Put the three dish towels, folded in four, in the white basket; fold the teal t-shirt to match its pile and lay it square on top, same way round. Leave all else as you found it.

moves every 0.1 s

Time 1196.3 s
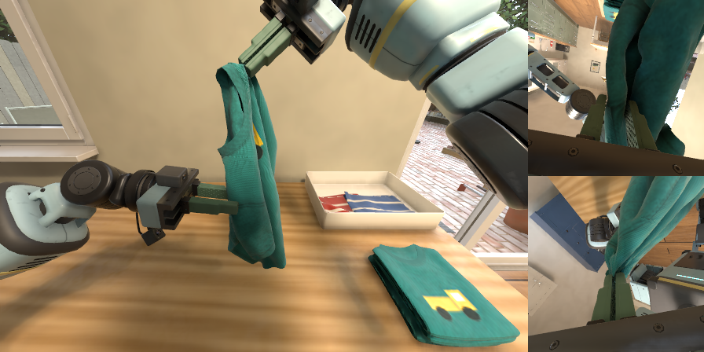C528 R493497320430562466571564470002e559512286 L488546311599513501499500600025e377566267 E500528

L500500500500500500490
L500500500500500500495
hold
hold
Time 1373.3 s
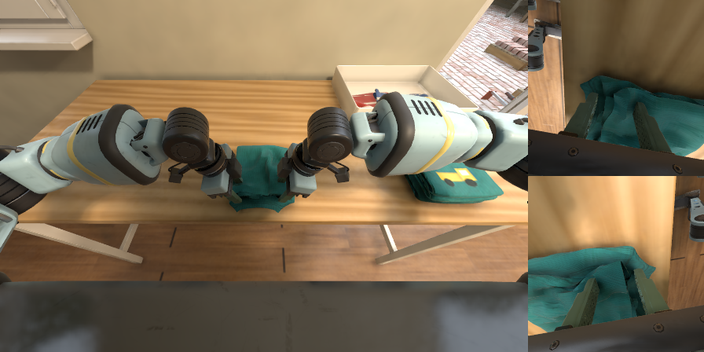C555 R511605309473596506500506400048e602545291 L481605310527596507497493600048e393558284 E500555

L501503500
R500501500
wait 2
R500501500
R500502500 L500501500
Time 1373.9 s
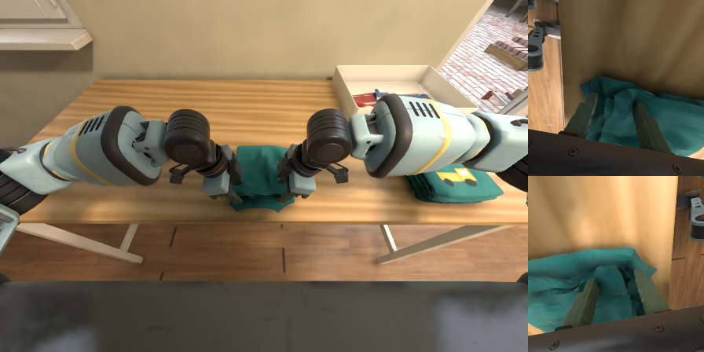C555 R511606309472596506500506400048e601546291 L481605310527596507497493600048e393559284 E500555

R499503500 L501503500500500499500
R499504500 L501504500
R500504500 L500504501
R500504500 L500504501
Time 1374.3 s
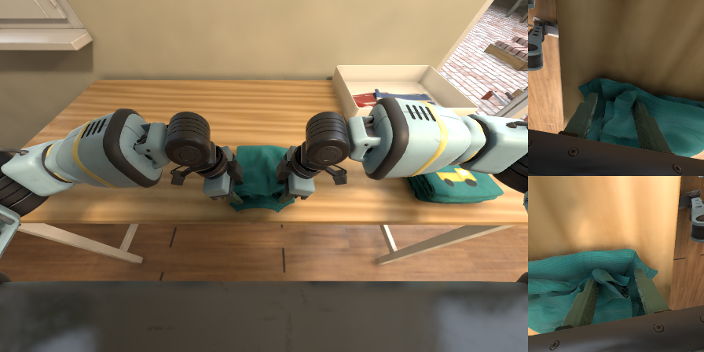C555 R511607309472596506500506400048e601547291 L482607310528596507497493600048e393559284 E500555

R500504500 L500505500
R499505500 L501505499
R499505500 L501504500
R499505500 L501504500
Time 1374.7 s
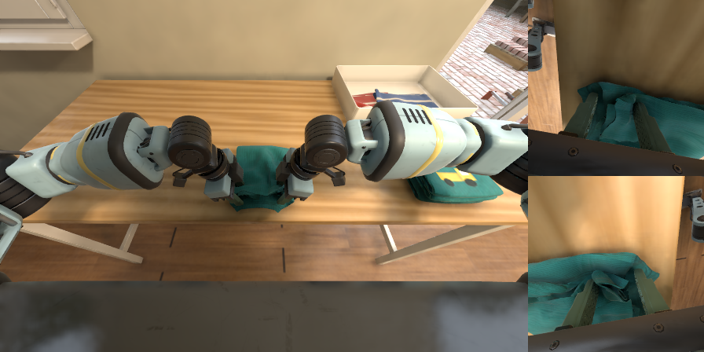C555 R511609309472596506500507400048e601548291 L482608310528596507497493600048e393560284 E500555

R500500500 L500499500
hold
hold
L500501500
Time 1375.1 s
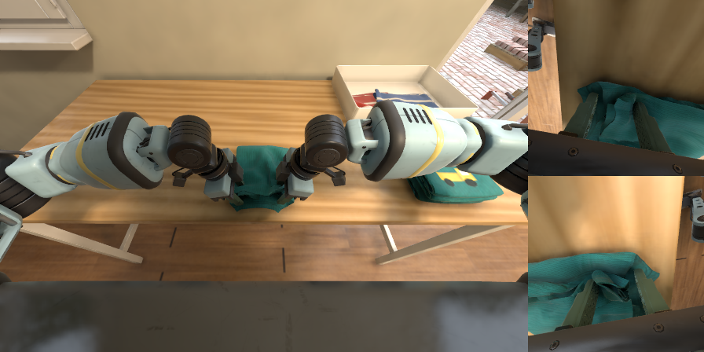C555 R511608309472596506500507400048e601548291 L482608310528596507497493600048e393560284 E500555

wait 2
R500501500500500500500 L500501500
R500502500 L500502500
R500503500 L501503500
R499503500
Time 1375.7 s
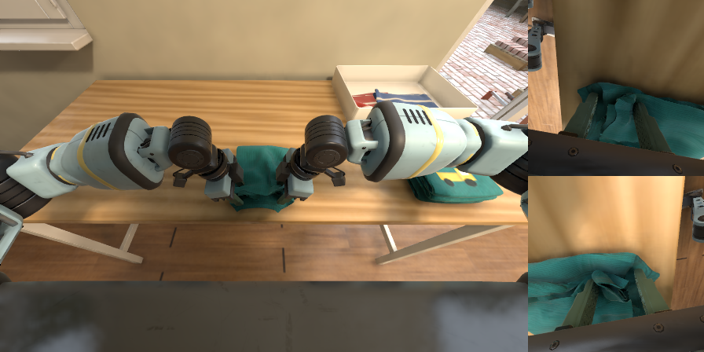C555 R511609309472596507500507400048e601548291 L482609310528596508497493600048e393561284 E500555

L501503500
R500503500
R500504500499500500492 L501503500500501500491
hold
L501504500
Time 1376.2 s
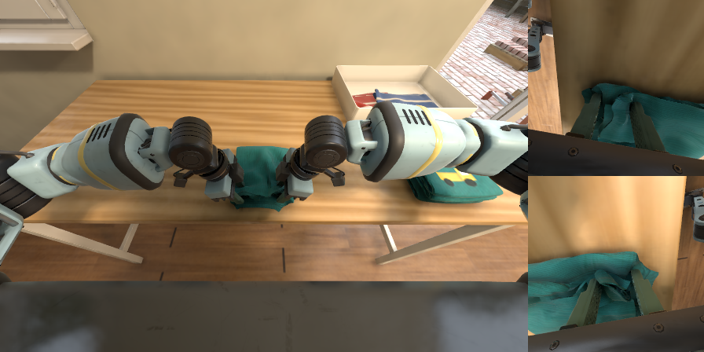C555 R511609310472596507500507400040e601548291 L482609310528596508498492600040e393561284 E500555

L500504500499500500500
R499504499499499500490 L500504500499500500490
L501504500499500500490
R500504498
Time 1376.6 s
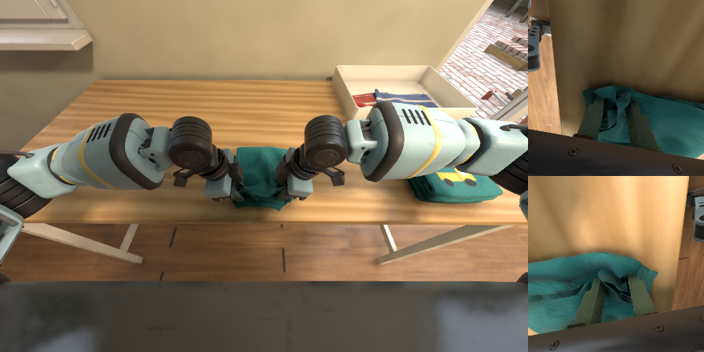C555 R511609310472596507500508400031e601548291 L482609310528596508497492600030e393561284 E500555

hold
R500504498499500500490 L500504499499500500492
hold
R500505498
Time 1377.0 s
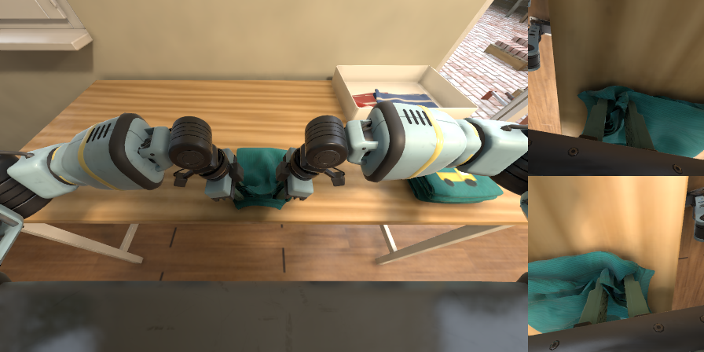C555 R511609310472596508500508400021e601548291 L482609310528596509497492600023e393561284 E500555

hold
R500504498498500499490 L501505498499500500490
R500505498498500499490
R500505498 L500505498
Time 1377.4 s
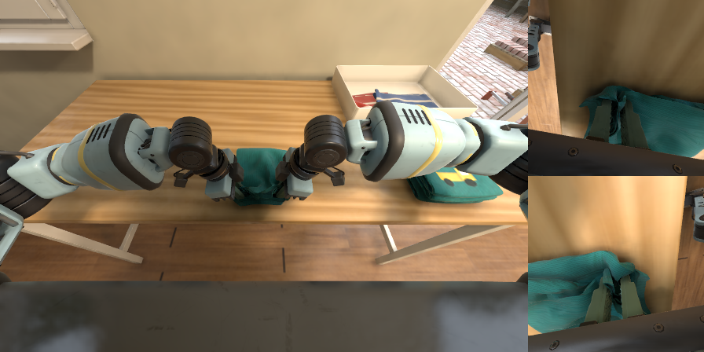C555 R511609310472596507500508400013e601548291 L482609310528596509497492600014e393561284 E500555

hold
R500504498499500500494 L500505499498501500493
R500504498499500500494 L500505499498500500493
L500505499499500501500
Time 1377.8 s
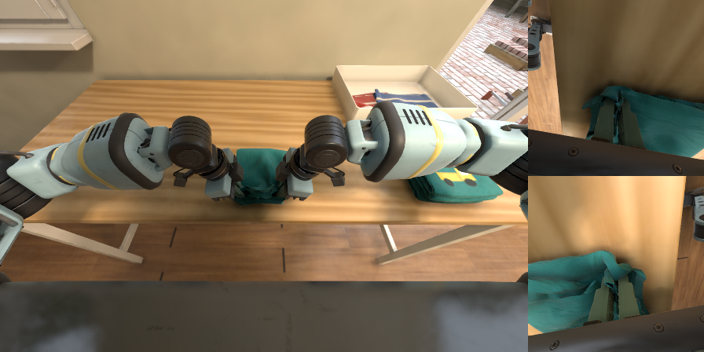C555 R511608310472596508500508400008e601548291 L482608310528596508497492600007e393561284 E500555

R500505499
hold
hold
R501504499 L500504499
hold
R500505499 L500505499
hold
hold
R501504499
hold
R500505499
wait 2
R500504499
hold
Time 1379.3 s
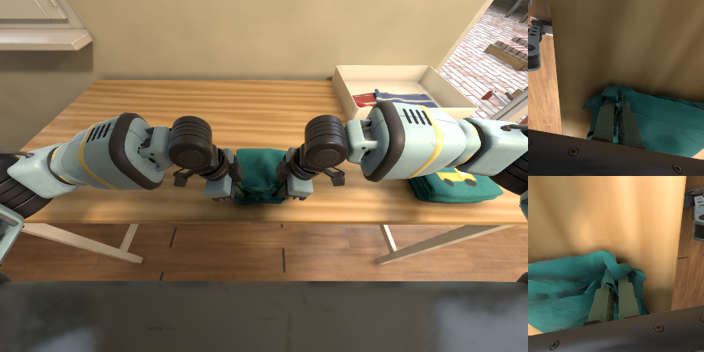C555 R511608310472596507500508400008e601548291 L482608310528596508497492600007e393561284 E500555

hold
hold
hold
hold
R500505499
hold
hold
R501504499
hold
R500505499
hold
hold
hold
R501504499
hold
R500505499
hold
hold
R500504499
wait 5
R500505499
hold
hold
R501504499
hold
R500505499
hold
hold
hold
hold
R501504499
hold
hold
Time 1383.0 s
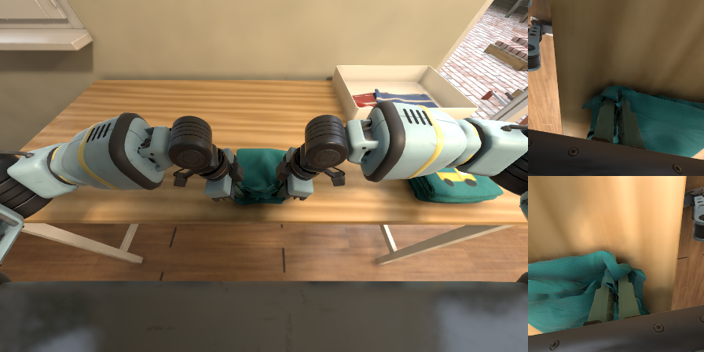C555 R511608310472596507500508400008e601548291 L482608310528596508497492600007e393561284 E500555

R500500499 L500500500
R500496499499499499500 L500495500
R500491500 L500491500499501500500
R500487500499499499500 L500487501499501501500
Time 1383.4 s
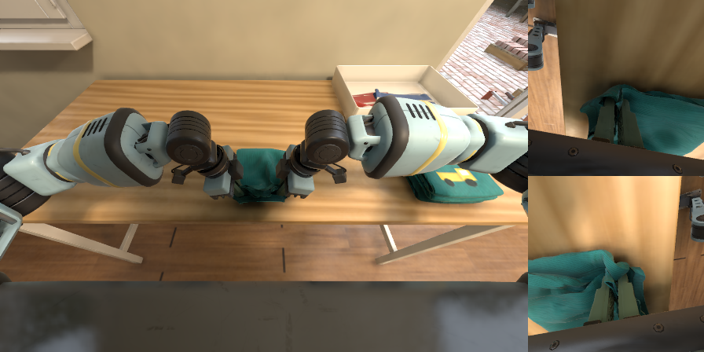C555 R511605309473596506501507400007e601547291 L482605310528596507498493600006e393560284 E500555

R500485501 L500485502499501501500
R500484502499499500500 L500484502
R500484503 L499484504499500500500
R500484504499500500500 L500484504498500500500
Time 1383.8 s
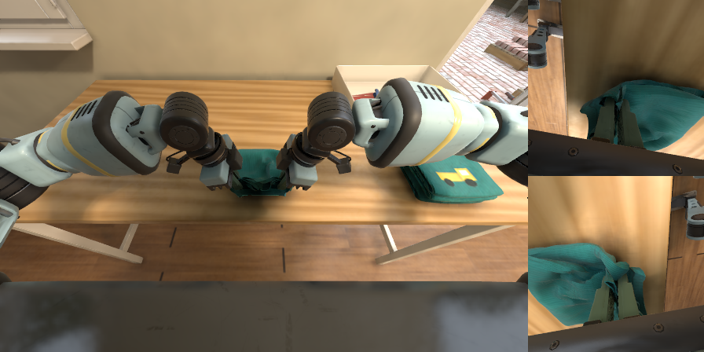C555 R511599310473596505502505400007e601544291 L482598311527596505499495600006e394556285 E500555

R500485504498500500500 L500485504498500500500
R500486503 L500486504
R500488503499500500500 L500488503499500500500
R500489503499500500500 L500490502
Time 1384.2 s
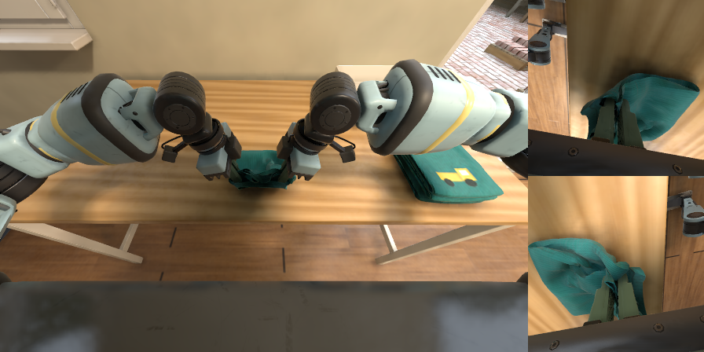C555 R511593312473596502502503400007e600541292 L482592313527596503499497600006e395553287 E500555

L500494502
hold
hold
R500500500
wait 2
